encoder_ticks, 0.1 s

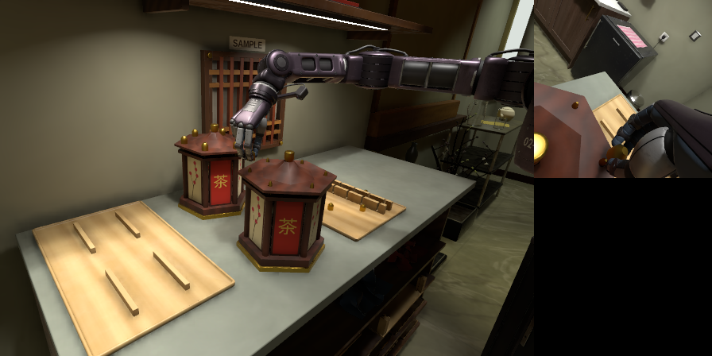R joints 90 33 -91 58 113 -59 -39, 636 -134 237, -1 0 -100, 54 84 -1, 11, tips 13 29 104, 20 53 105, 5 52 105, -9 35 47, -18 35 43. Torso joints 772. Base. Camera 619 519 446, -3 -93 -37, -100 1 6
3071,2422,1009,2708,3331,1380,1610,11,13,29,104,20,53,105,5,52,105,-9,35,47,-18,35,43,772,0,0,2048

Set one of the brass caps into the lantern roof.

3056,2412,1012,2693,3325,1394,1602,0,14,40,101,19,48,104,5,46,102,-9,35,47,-18,35,43,772,0,0,2048
